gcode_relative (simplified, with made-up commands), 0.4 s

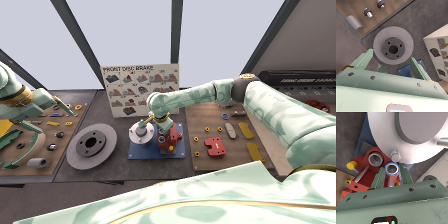R 385 -39 71, -1 0 -100, 83 56 -1, 39. L 431 367 224, -1 0 -100, 57 -82 0, 100. Base. Head -12 54. Camera 119 -15 594, 57 -12 -81, -21 -98 0

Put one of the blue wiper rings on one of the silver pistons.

T1 G91 G1 X0.6 Y0.0 Z-4.7 A0.0 B0.0 C0.0 S0.5
